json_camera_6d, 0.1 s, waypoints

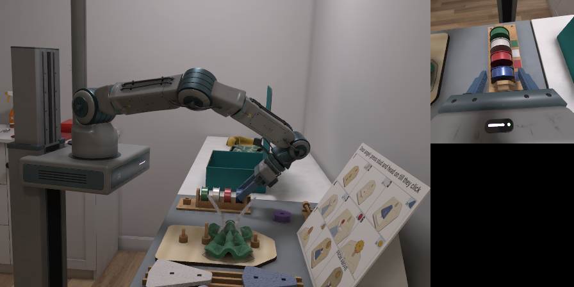R 83 153 1360, -73 66 18, 8 -18 98, 70. Base. Camera 454, 4 -98 -18
{"arm": {"position": [0.083, 0.153, 1.360], "rotation": [-0.679, -0.730, -0.077, 0.077, -0.175, 0.981], "gripper": 0.070}, "base": [0.000, 0.000, 0.000]}

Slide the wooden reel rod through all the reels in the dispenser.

{"arm": {"position": [0.089, 0.137, 1.357], "rotation": [-0.678, -0.730, -0.085, 0.072, -0.181, 0.981], "gripper": 0.070}, "base": [0.000, 0.000, 0.000]}
